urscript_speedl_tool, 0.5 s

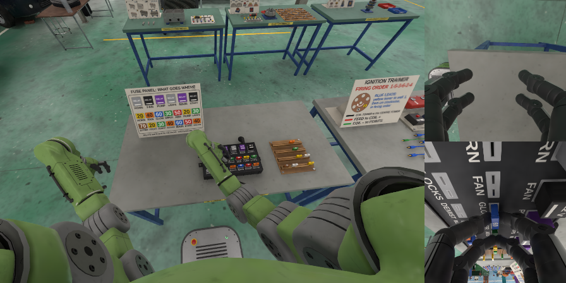R 75 744 394, 56 82 8, -13 -1 99, 2, tips 18 -9 145, 18 9 145, -18 5 146, -18 -5 146. L -505 684 256, 0 100 0, -13 0 99, 60, tips 19 38 147, 18 -38 147, -18 -37 147, -18 38 146. Base. Head -7 56. Camera 814, 0 83 56, 100 0 0

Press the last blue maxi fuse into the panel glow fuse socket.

speedl(in_tool([-0.017, 0.003, -0.031, 0.00, 0.00, 0.00]), a=5) # right
rq_move(242) # right
set_thumb([-0.002, -0.052, 0.027]) # right
set_index([0.000, 0.071, 0.043]) # right
set_middle([0.000, 0.073, 0.048]) # right
set_ring([0.000, -0.073, 0.048]) # right
speedl(in_tool([0.000, 0.002, 0.001, 0.00, 0.00, 0.00]), a=5) # left
rq_move(134) # left
set_thumb([0.000, 0.000, 0.000]) # left
set_index([0.000, 0.000, 0.000]) # left
set_middle([0.000, 0.000, 0.000]) # left
set_ring([0.000, 0.000, 0.000]) # left
set_base([0.000, 0.000, 0.000])
set_head([0.00, 0.00])
